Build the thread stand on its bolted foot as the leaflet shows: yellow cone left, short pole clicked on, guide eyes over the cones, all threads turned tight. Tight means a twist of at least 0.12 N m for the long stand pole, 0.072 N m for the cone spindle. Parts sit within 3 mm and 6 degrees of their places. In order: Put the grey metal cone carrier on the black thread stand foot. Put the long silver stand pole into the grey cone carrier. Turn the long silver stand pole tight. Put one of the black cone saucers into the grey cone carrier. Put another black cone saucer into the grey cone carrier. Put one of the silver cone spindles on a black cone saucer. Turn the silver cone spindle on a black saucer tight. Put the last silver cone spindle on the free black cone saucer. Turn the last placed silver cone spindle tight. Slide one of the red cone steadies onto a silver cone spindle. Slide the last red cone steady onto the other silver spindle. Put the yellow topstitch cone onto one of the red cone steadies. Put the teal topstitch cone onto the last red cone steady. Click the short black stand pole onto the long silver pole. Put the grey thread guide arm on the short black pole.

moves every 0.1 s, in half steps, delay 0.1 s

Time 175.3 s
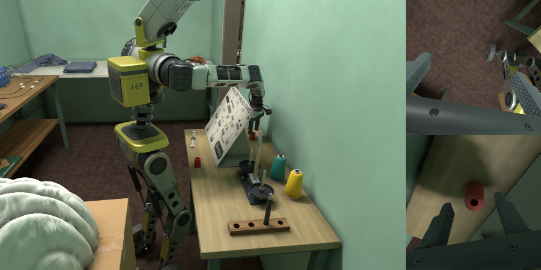C526 R571662589500600500438500422057e550571530 L437566675500600500558500419110e466510608

R500536500
R500522500
hold
hold
hold
hold
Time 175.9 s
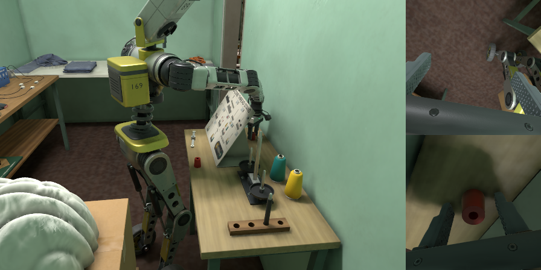C526 R571669589500600500438500422057e548576531 L437566675500600500558500419110e466510608

R500500500499500498460
R500500500500500500460
R498500501500500500460
R500500500500500500490
R500498500500500500490
R500486500500500500490
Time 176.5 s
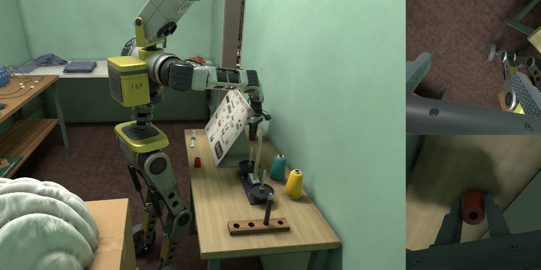C526 R571669589500600500438500422030e548576531 L437566675500600500558500419110e466510608

R500472500
R500446500
R499424498
R500408494
R498402490
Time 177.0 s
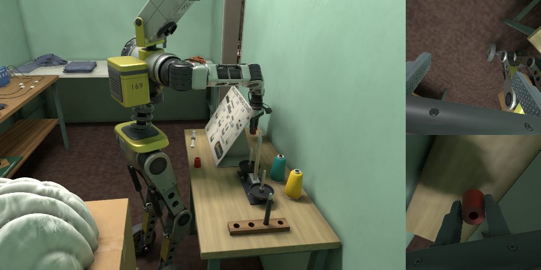C526 R571657589501600500438501422030e551568528 L437566675500600500558500419110e466510608

R498400486
R496400480
R494402474
R492404471
R490404470e495438461
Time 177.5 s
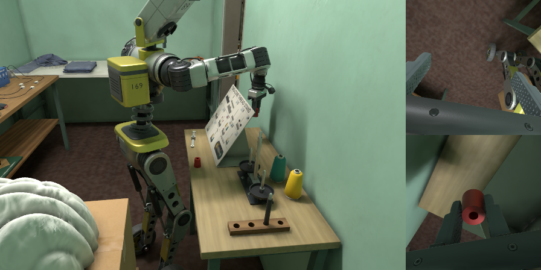C526 R570630584501600500438501421030e553550518 L437566675500600500558500419110e466510608

R486404471
R484410472
R485422474
R488446481
R492468490
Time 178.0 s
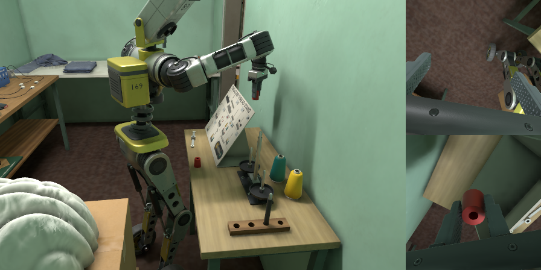C526 R567605576500600500438501421030e551536507 L437566675500600500558500419110e466510608

R497486497
hold
hold
hold
B500500497
B500500487
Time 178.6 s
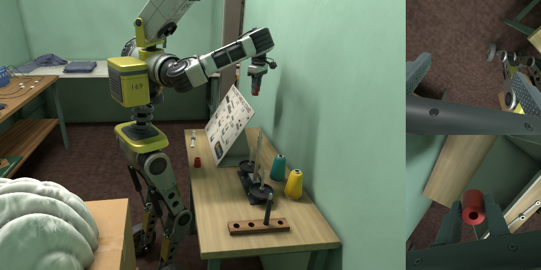C526 R566601575500600500438500422030e551534505 L437566675500600500558500419110e466510608

B500500474
R501500497 L504500498 B500500461
R500500496 B500500449
B500500440
R501500497 L502498499 B500500433
